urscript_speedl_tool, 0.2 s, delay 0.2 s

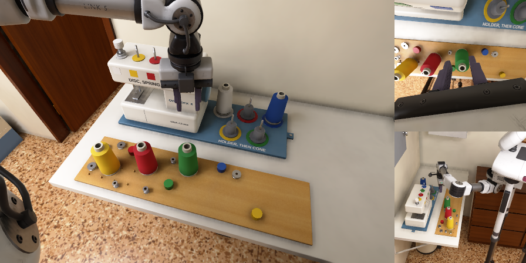R -27 380 411, 0 100 1, 100 0 3, 34. Base. Camera 588, -1 76 65, 100 1 0

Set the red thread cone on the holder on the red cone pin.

speedl(in_tool([-0.088, -0.208, 0.062, 0.00, 0.00, 0.00]), a=5)
rq_move(176)
set_base([0.000, 0.000, 0.00])
